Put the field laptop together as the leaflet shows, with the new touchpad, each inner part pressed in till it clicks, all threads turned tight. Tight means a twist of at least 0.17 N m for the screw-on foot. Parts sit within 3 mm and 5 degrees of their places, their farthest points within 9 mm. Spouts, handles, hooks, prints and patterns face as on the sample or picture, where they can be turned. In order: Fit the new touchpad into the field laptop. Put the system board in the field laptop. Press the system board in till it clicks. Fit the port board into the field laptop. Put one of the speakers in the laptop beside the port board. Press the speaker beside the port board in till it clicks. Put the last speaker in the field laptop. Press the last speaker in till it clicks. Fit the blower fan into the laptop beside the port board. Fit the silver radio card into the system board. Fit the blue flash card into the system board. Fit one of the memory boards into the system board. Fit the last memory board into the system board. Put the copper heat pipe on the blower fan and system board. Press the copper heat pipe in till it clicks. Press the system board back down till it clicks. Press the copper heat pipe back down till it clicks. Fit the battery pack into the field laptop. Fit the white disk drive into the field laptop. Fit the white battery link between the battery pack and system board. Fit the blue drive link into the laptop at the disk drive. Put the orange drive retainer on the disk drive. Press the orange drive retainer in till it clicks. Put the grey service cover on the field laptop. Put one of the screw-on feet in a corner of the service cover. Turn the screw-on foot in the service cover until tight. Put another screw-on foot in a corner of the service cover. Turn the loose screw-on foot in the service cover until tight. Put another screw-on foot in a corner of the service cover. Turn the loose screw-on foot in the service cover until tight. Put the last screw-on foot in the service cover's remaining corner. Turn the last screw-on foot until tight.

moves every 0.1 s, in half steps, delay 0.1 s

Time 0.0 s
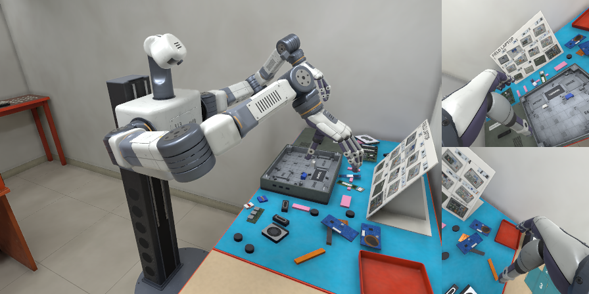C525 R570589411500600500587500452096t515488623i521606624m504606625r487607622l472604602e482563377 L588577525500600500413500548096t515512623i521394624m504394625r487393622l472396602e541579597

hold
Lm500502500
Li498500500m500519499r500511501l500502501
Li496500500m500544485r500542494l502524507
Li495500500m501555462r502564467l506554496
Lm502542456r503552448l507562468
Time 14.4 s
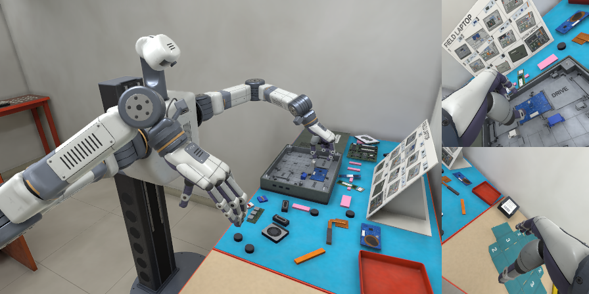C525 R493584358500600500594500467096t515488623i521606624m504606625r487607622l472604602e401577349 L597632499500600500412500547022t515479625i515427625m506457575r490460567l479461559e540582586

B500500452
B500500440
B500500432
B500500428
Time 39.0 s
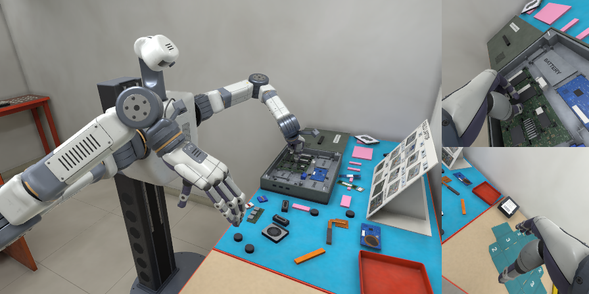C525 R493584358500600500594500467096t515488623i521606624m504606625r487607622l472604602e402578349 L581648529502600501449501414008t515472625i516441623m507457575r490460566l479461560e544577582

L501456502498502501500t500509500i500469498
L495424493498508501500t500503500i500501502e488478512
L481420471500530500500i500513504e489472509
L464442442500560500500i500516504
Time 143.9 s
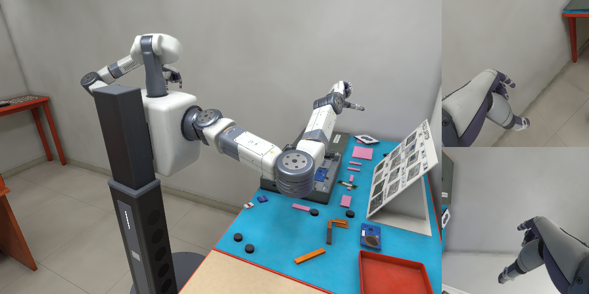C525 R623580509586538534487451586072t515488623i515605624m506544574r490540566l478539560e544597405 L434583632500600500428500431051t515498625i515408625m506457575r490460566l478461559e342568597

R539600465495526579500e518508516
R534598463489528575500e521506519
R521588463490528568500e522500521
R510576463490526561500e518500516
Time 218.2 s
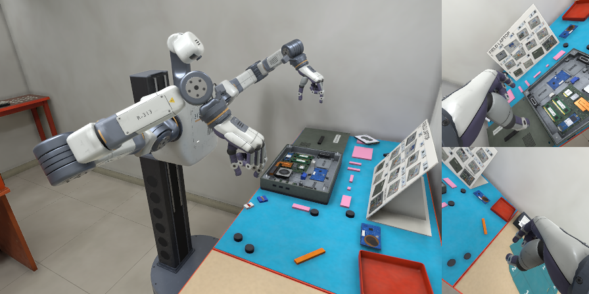C525 R509584390500600500594500466015t515525625i515568625m506543574r490541566l478539560e410567386 L595584537500600501423499564051t515498625i515408625m506457575r490460566l478461559e550568624

B500500418
B500500421
B500500425
B500500429
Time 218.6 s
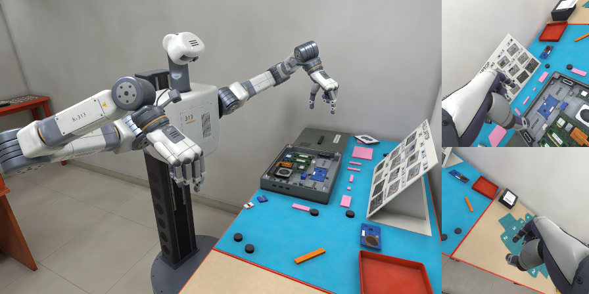C525 R473584379500600500582500442015t515525625i515568625m506543574r490541566l478539560e373567404 L594584499500600501443499582051t515498625i515408625m506457575r490460566l478461559e576568592

B500500433
B500500439
B500500445
B500500452
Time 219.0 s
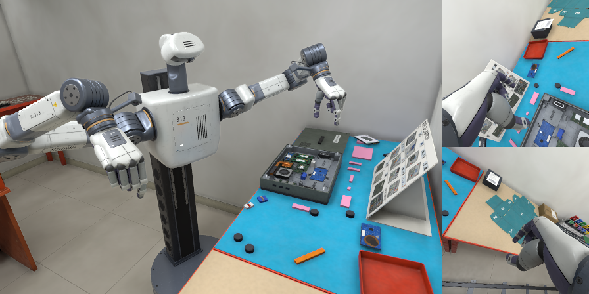C525 R448584378500600500571500429015t515525625i515568625m506543574r490541566l478539560e357567416 L588584475500600501458499591051t515498625i515408625m506457575r490460566l478461559e585568573

B500500457
B500500465
B500500472
B500500479
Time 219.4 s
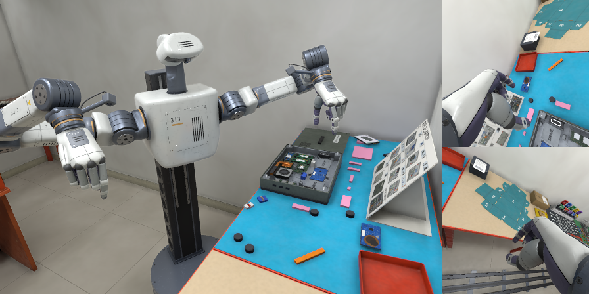C525 R430584380500600500561500421015t515525625i515568625m506543574r490541566l478539560e344567429 L581584458500600501470500595051t515498625i515408625m506457575r490460566l478461559e590568556

B500500486
hold
hold
hold
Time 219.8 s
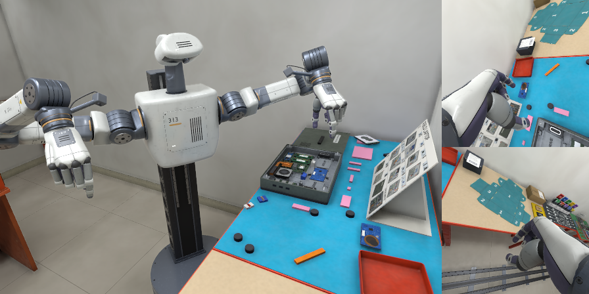C525 R424584381500600500558500418015t515525625i515568625m506543574r490541566l478539560e340567434 L578584453500600500474500597051t515498625i515408625m506457575r490460566l478461559e592568550

L522498515499492503500t500490500i500510500 B500500500
L545496533499484503500t500489500i500512500
L579504555498474505500t500489500
L598514570498466505500t500497500i500503500m500500499
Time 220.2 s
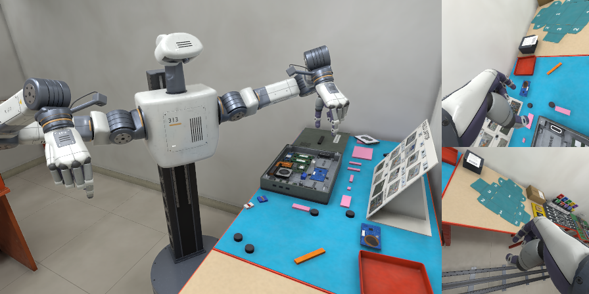C525 R424584381500600500558500418015t515525625i515568625m506543574r490541566l478539560e340567434 L583583457499600500468500595037t515490625i515418626m506457575r490460566l478461559e591573554

L611528578497462508500t500498500i500501500m499500500
L611534578497460508500i500504500
L611538578496460506500t500494499i500508499m500500498r500500498l501499498
L608540577496462506500t500499500i500502500m501500500r500500501l501500500e479564537
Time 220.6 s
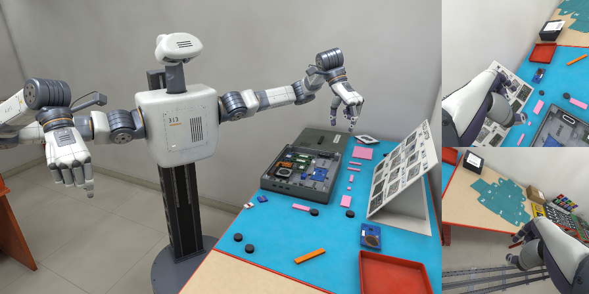C525 R424584381500600500558500418015t515525625i515568625m506543574r490541566l478539560e340567434 L604588471494600496445500584032t515487625i515422626m506457574r490460566l478461559e588586564

L610542576495462504500i500497500r500500501e479560533
L610544576495462504500m500500501r500500501l500500501
L607548575495462504500t500501500
L605548576495462504500
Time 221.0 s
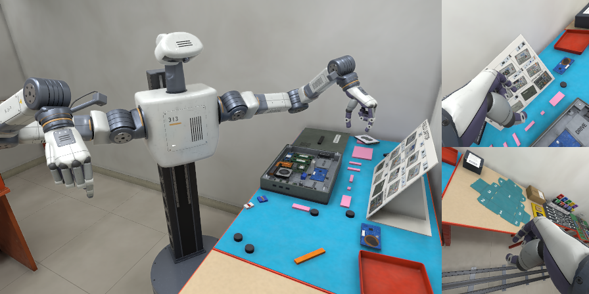C525 R424584381500600500558500418015t515525625i515568625m506543574r490541566l478539560e340567434 L625596486491599491426500567032t515486625i515421625m506457574r490460566l479461559e584596571

L605550574495462504500
L605550574495462502500e488528512
L605554576493462503500
L605556574492462501500
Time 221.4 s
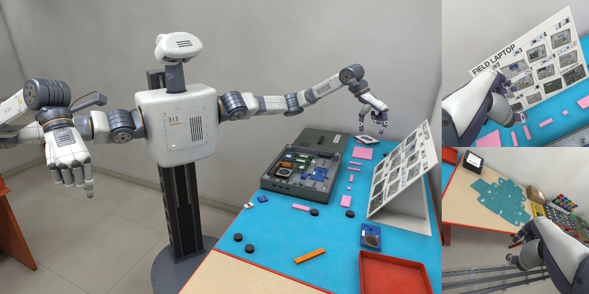C525 R424584381500600500558500418015t515525625i515568625m506543574r490541566l478539560e340567434 L645606500491598485411499546032t515486625i515421625m506457574r490460566l479461559e581601574

L604556573494462501500
L602558573494462501500e498504501
L602560573494464501500e504500494
L601562571493464499500e507496490
